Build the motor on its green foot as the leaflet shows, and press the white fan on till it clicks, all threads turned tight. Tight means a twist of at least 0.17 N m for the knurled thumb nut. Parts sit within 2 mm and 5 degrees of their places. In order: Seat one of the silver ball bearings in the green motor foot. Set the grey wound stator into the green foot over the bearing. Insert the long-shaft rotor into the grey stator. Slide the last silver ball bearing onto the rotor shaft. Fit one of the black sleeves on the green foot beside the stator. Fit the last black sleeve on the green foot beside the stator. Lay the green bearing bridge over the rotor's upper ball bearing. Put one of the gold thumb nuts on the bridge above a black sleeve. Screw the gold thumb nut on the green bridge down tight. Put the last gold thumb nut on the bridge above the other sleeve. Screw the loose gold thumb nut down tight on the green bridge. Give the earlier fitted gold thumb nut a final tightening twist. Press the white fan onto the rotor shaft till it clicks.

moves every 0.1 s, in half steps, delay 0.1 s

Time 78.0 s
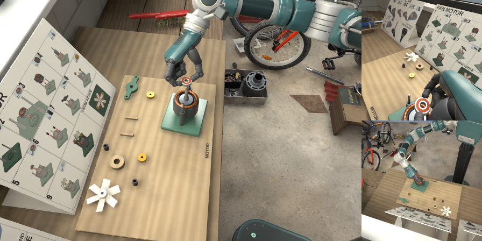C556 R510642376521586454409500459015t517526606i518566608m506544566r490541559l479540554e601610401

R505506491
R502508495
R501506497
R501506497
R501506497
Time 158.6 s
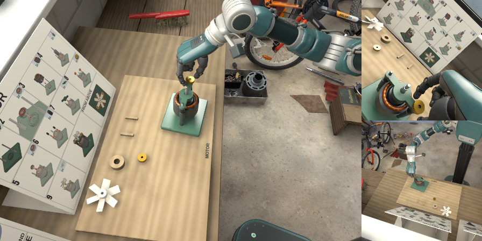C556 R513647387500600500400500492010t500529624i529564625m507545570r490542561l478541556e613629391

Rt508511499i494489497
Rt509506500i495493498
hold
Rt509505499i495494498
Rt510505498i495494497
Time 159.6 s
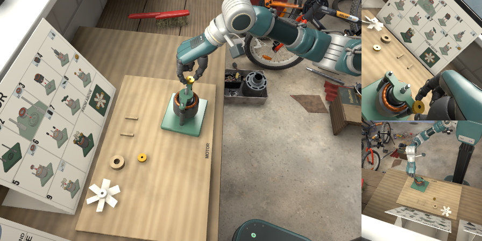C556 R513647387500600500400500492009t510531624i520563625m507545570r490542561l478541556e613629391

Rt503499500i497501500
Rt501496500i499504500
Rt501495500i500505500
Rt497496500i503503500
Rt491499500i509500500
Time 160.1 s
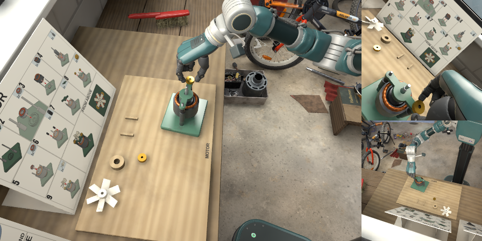C556 R513646387500600500400500492014t515527624i515567625m507545570r490542561l478541556e613629391

Rt485504500i513495500
Rt486507500i513493500
Rt492509500i507492500
Rt501510500i500491499
Rt507511499i495490498
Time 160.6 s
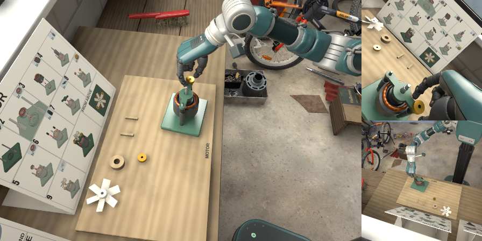C556 R513647387500600500400500492008t499531624i531562626m507545570r490542561l478541556e613629391

Rt508510499i494490497
Rt508505499i495494498
Rt509505499
Rt510504499i495495498
Rt510505498i494494497
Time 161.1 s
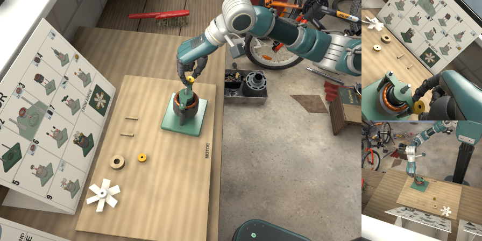C556 R513647386500600500400500492003t503534624i527559625m507545570r490542561l478541556e613629391

Rt511506498i494494497
Rt511507498i494493497
Rt510508498i495492497
Rt509509497i495491497
Ri497491497
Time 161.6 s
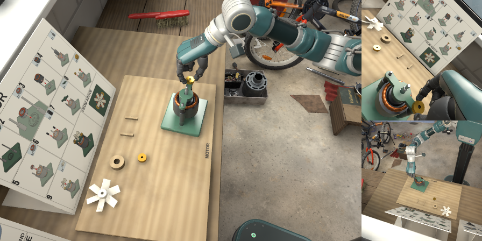C556 R513647387500600500400500492009t511530625i519564626m507545570r490542561l478541556e613629391

Rt502497500i497502500
Rt500495500i499505500
Rt498495500i501504500
Rt493497500i507502500
Rt488502500i513498500
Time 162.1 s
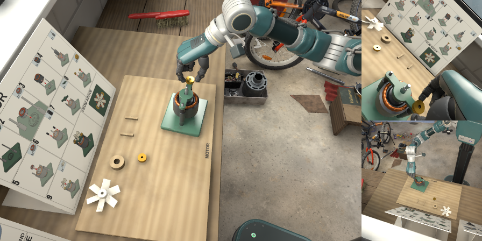C556 R513646387500600500400500492015t515526624i515568625m507545570r490542561l478541556e613629391

Rt485506500i514494500
Rt490508500i510493500
Rt497509499i502492499
Rt505511499i496490498
Rt508511499i494489497
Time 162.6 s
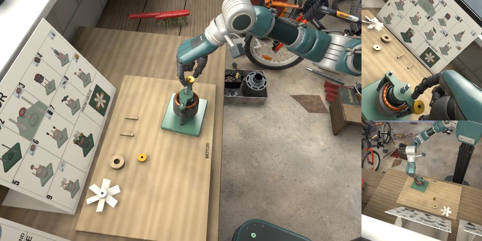C556 R513647387500600500400500492006t499532624i531561625m507545570r490542561l478541556e613629391

Rt509506500i496493498
Ri496494498
Rt509505499i495494498
Rt510505499i494495498
Rt511505498i494494497
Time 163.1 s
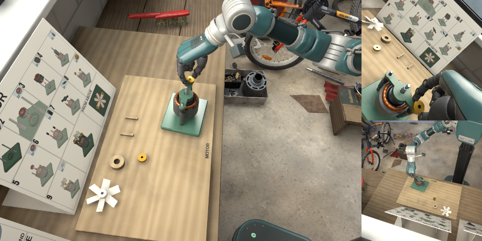C556 R513646387500600500400500492003t503534624i527560625m507545570r490542561l478541556e613629391

Rt511506498i493494497
Rt511507497i494493497
Rt510508497i495492497
Rt508509497i497491497
Rt503498500i498501500
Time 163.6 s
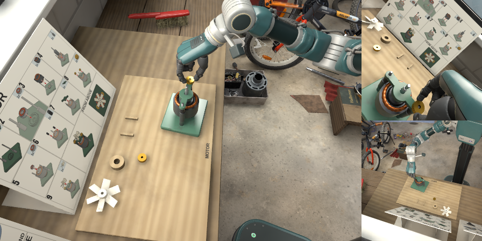C556 R513647387500600500400500492009t513530624i518564625m507545570r490542561l478541556e613629391

Rt501495500i499504500
Rt500495500i500505500
Rt496497500i504503500
Rt490501500i510499500
Rt485505500i514495500
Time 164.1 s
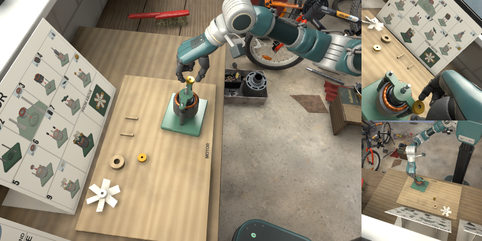C556 R513646387500600500400500492017t515525624i516569625m507545570r490542561l478541556e613629391

Rt486507500i512493500
Rt494508500i506492500
Rt502510500i498491499
Rt508511499i494489497
Rt509507500
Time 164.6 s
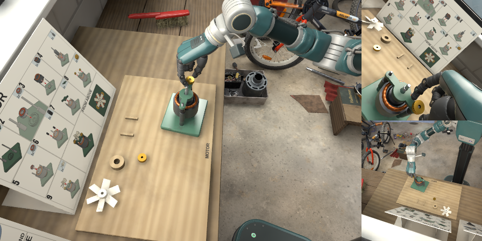C556 R513647387500600500400500492003t500534624i530560625m507545570r490542561l478541556e613629391

Rt509505499i496494498
Ri495494498
Rt509505499
Rt510506498i494494497
Rt511506498i494494497
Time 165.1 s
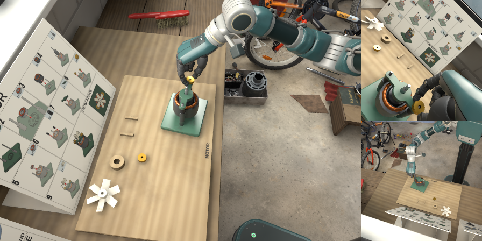C556 R513647387500600500400500492004t504533624i526560626m507545570r490542561l478541556e613629391

Rt511507497i493494497
Rt510508497i494492497
Rt509509497i496491497
Rt504499500i497500500
Rt502497500i499503500
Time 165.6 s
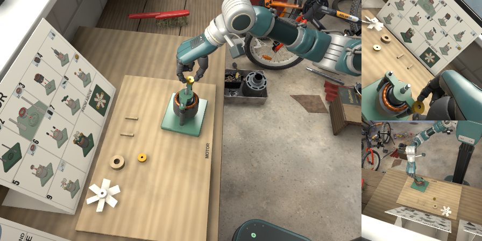C556 R513647387500600500400500492010t514530624i516564625m507545570r490542561l478541556e613629391

Rt500495500i499505500
Rt498496500i502503500
R501500497t492499500i508501500
Rt487503500i513496500
Rt485507500i513493500
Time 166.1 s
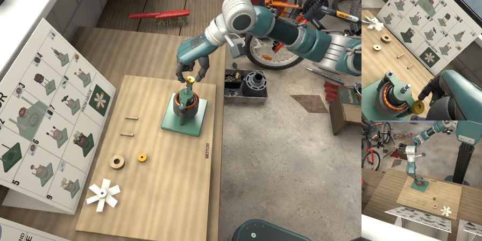C556 R513646387500600500400500492017t513525624i518569626m507545570r490542561l478541556e613629391

Rt491508500i508493500
Rt499509500i501492499
Rt506511499i496490498
Rt508510499i494489497
Rt508506499i495493498
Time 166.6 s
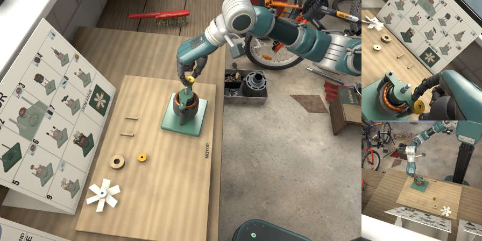C556 R513647387500600500400500492002t501535624i529559625m507545570r490542561l478541556e613629391

Rt508505499i495494498
Rt509505499
Rt510505498i495495497
Rt511506498i494494497
Rt511507498i493494497
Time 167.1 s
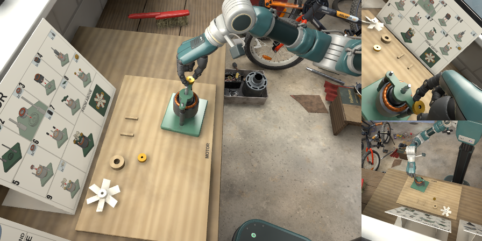C556 R513647386500600500400500492005t505533624i526560626m507545570r490542561l478541556e613629391

Rt510508497i494493497
Rt509509497i495492497
hold
Rt502498500i498502500
Rt500495500i499504500
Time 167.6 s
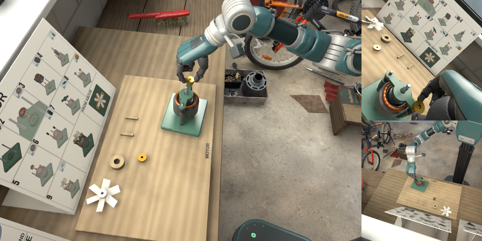C556 R513647387500600500400500492010t515530624i516564625m507545570r490542561l478541556e613629391

Rt499495500i500504500
Rt494497500i505502500
Rt488501500i511499500
Rt485506500i514495500
Rt488508500i511493500
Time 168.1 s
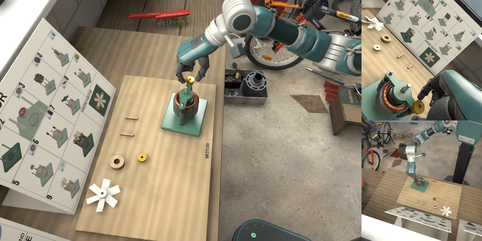C556 R513647387500600500400500492016t510525624i520568625m507545570r490542561l478541556e613629391

Rt496509499i504492499
Rt504510499i498490498
Rt508510499i494489498
Rt509506500i495493498
Ri495494498
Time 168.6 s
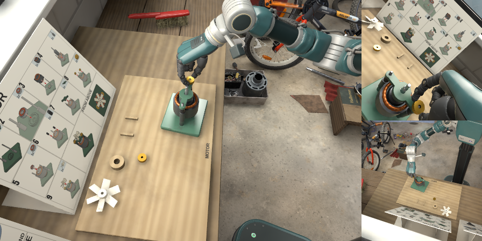C556 R513647387500600500400500492001t502535624i529558625m507545570r490542561l478541556e613629391

Rt508505499
Rt510505499i495494498
Rt510506498i494494497
Rt511506498i493494497
Rt510508497i493493497
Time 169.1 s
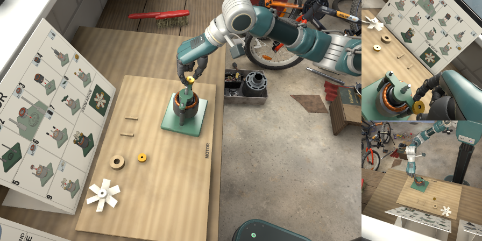C556 R513647386500600500400500492006t506532625i525561626m507545570r490542561l478541556e613629391

Rt510509497i495492497
Rt508509497i496491497
Rt503499500i497501500
Rt501496500i498504500
Rt500495500i500505500
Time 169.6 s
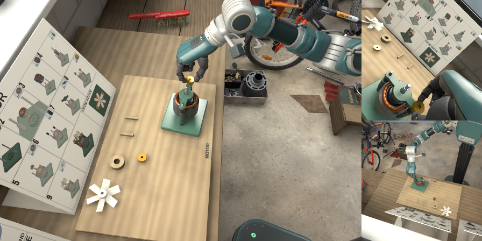C556 R513647387500600500400500492010t515530624i515565625m507545570r490542561l478541556e613629391

Rt497496500i503503500
Rt491499500i509500500
Rt486504500i513495500
Rt486507500i513493500
Rt492508500i507492500
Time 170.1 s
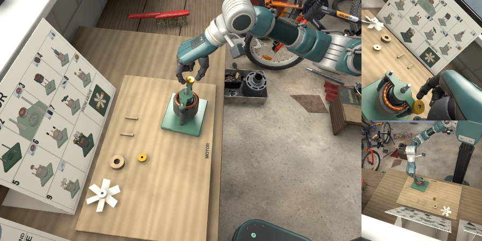C556 R513647387500600500400500492015t507526624i523568626m507545570r490542561l478541556e613629391

Rt501510500i500491499
Rt507511499i495490498
Rt508510499i494490497
Rt508505499i495494498
Rt509505499
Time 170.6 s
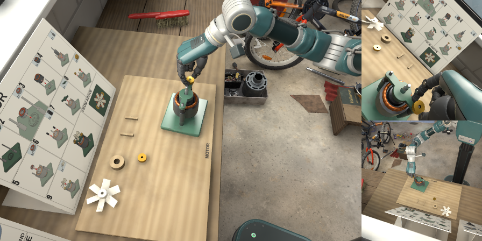C556 R513647387500600500400500492001t502535624i528558625m507545570r490542561l478541556e613629391

Rt509505499i495494498
Rt510506498i495494497
Rt511506498i494494497
Ri494493497
Rt510508497i494492497
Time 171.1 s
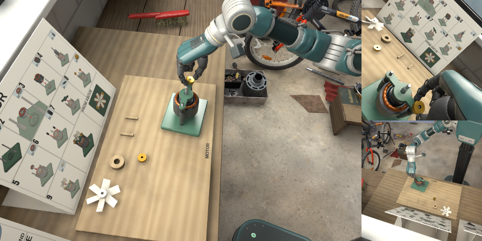C556 R513647387500600500400500492007t507531624i524562626m507545570r490542561l478541556e613629391

Rt509509497i495491497
Ri497491497
Rt502497500i498502500
Rt500495500i499505500
Rt498495500i501504500
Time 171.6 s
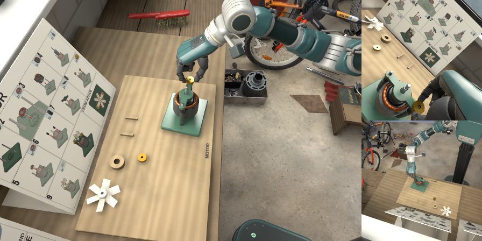C556 R513647387500600500400500492010t516529624i515565625m507545570r490542561l478541556e613629391

Rt493497500i507502500
Rt487502500i512498500
Rt485506500i514494500
Rt490508500i510492500
Rt498509500i503492499
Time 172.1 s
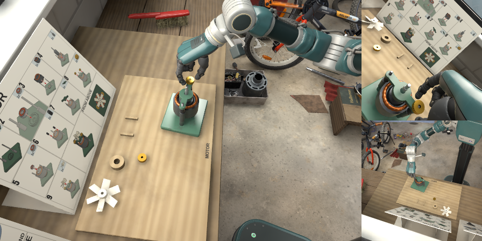C556 R513647387500600500400500492014t503527624i526566626m507545570r490542561l478541556e613629391

Rt505511499i496490498
Rt508511499i494490497
Rt508506499i495493498
Rt509505499
Rt509505499i495494498
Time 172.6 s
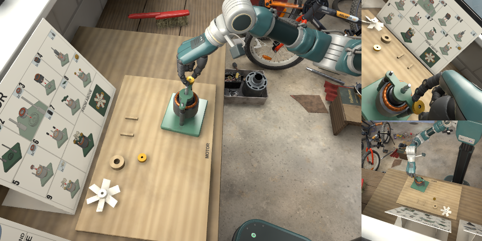C556 R513647387500600500400500492001t502535624i528558625m507545570r490542561l478541556e613629391

Rt509505499i494494498
Rt510506498i494495497
Rt511507498i494494497
Rt511508497i494493497
Ri495492497
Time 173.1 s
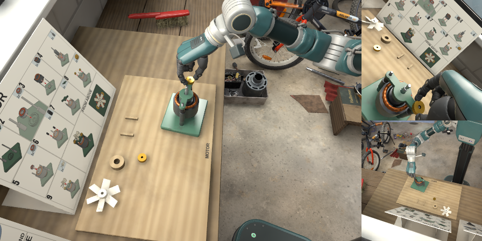C556 R513647387500600500400500492008t508531624i522563625m507545570r490542561l478541556e613629391

Rt507509497i496491497
Rt502498500i497501500
Rt502495500i499504500
Rt500495500i500505500
Rt496497500i505503500
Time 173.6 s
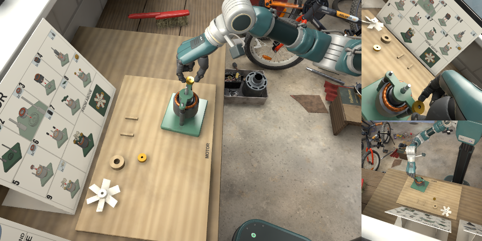C556 R513647387500600500400500492012t515528624i515566625m507545570r490542561l478541556e613629391

Rt489501500i510499500
Rt485505500i514495500
Rt486507500i512493500
Rt494508499i505492499
Rt503510499i499491498
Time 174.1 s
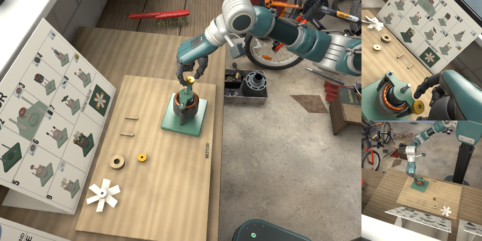C556 R513647387500600500400500492011t501529625i529565626m507545570r490542561l478541556e613629391

Rt508511499i494489498
Rt510507500
Rt508505500i495494499
Rt509505499
Rt509505498i495494497
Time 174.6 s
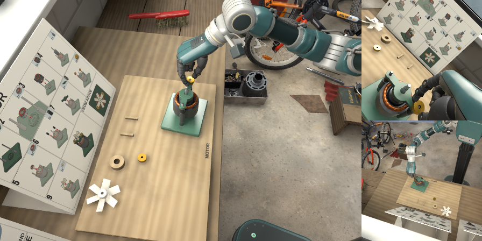C556 R513646387500600500400500492002t503535624i528559626m507545570r490542561l478541556e613629391

Rt510506498i494494497
Rt510506498i493494497
Rt510508498i493494497
Rt510509497i495492497
R501500497i496491497
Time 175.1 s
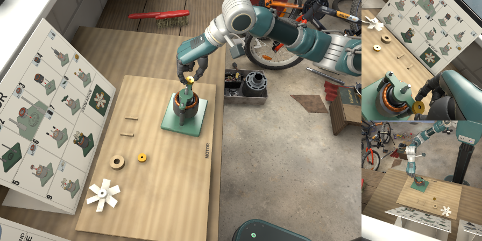C556 R513647386500600500400500492009t510530624i520563626m507545570r490542561l478541556e613629391

Rt503499500i497500500
Rt501497500i498503500
Rt501495500i500505500
Rt498496500i502504500
Rt492499500i508501500
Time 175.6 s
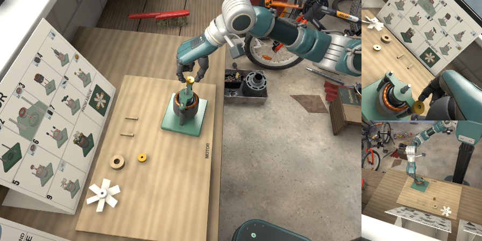C556 R513647387500600500400500492014t515527624i515567626m507545570r490542561l478541556e613629391

Rt487503500i513496500
Rt486507500i514493500
Rt491508499i508492499
Rt499509500i501492499
Rt506510499i496490498
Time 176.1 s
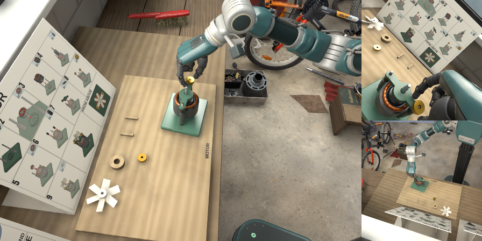C556 R513647387500600500400500492008t500530624i531563626m507545570r490542561l478541556e613629391

Rt508510499i494490498
Rt508506499i495493498
Rt508505499i495494498
Rt509505499i495495497
Rt510506498i495495497
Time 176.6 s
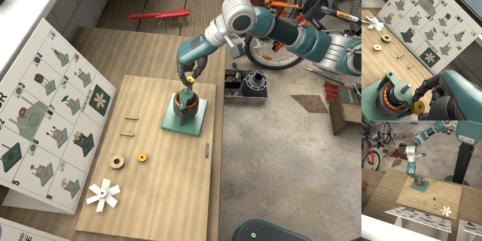C556 R513647386500600500400500492003t503534624i527558625m507545570r490542561l478541556e613629391

Rt510506498i494495497
Rt511507498i494494498
Rt511508498i494493498
Ri495492497
Rt507510497i497491497
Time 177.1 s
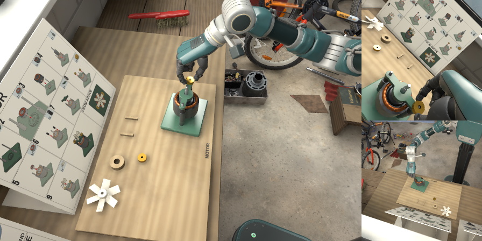C556 R513647387500600500400500492009t511530625i520563626m507545570r490542561l478541556e613629391

Rt502498500i497502500
Rt501495499i499505500
Rt500495500i501505500
Rt495497500i506502500
Rt488501500i511498500
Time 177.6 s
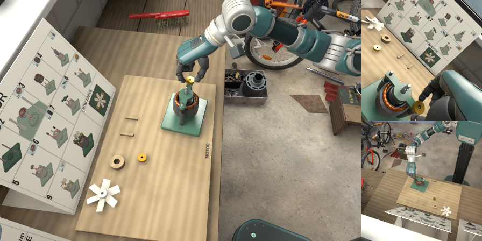C556 R513647386500600500400500492015t515526624i515568625m507545570r490542561l478541556e613629391

Rt485506500i514494500
Rt488508500i510493500
Rt496509499i504492499
Rt504510499i498491498
Rt508511499i494489498
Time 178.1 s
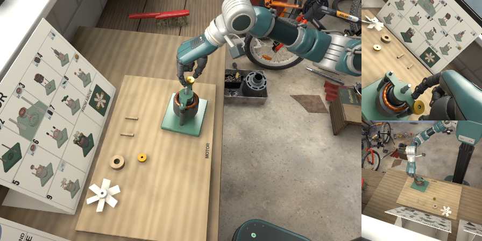C556 R513647387500600500400500492006t499532624i531562625m507545570r490542561l478541556e613629391

Rt509506500i495493498
hold
Rt509505499i496495497
Rt510505499i495495498
Rt510506498i493495498
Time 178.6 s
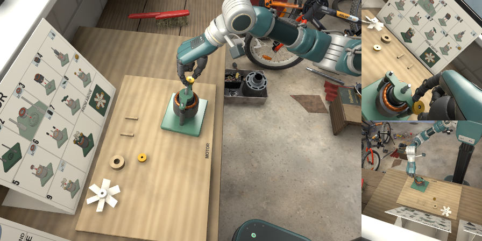C556 R513647387500600500400500492003t503534624i527559625m507545570r490542561l478541556e613629391

Rt510507498i493494498
Rt511508497i494493497
Rt510509497i495492497
Rt509510497
Rt503499500i497501500
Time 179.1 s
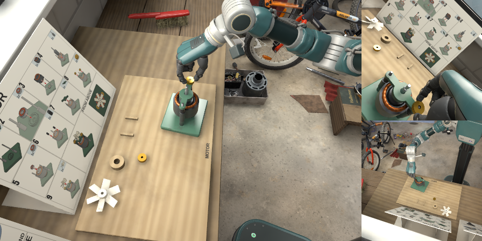C556 R513647387500600500400500492009t512530624i518564626m507545570r490542561l478541556e613629391

Rt502496500i499504500
Rt500495500i499505500
Rt497496500i503503500
Rt491500500i509500500
Rt486504500i514496500
